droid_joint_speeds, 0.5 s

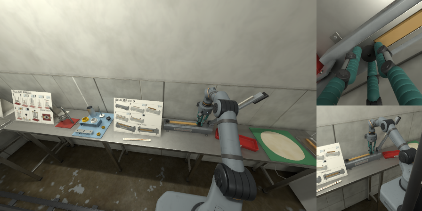R joints 32 -30 55 57 -23 81 -32, 678 -96 92, 0 0 -100, -13 99 0, 28. Torso joints 729. Camera 25 180 775, 77 10 -63, 13 -99 0

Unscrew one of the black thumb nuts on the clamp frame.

[0.06, -0.07, 0.03, -0.08, -0.03, 0.06, -2.19, 0.83, -0.001]
